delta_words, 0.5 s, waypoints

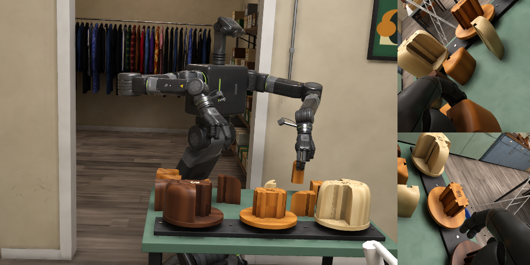R 87 361 1592, 0 100 0, 68 0 -74, 70, tips 15 4 125, 24 89 126, 7 89 125, -9 40 66, -22 39 60. L 454 488 1808, -1 100 0, 11 0 99, 41, tips 15 -18 124, 24 -74 125, 6 -74 125, -9 -41 57, -21 -40 52. Base. Camera 623, 1 20 98, 100 -5 0

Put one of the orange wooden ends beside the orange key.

R right 0 open 1t500500500i500500500r500499499l500500500 L right 49 up 82 near 16 ccw 22 close 15t504457484i498523493m499522492r499498498l500499499 B500500500
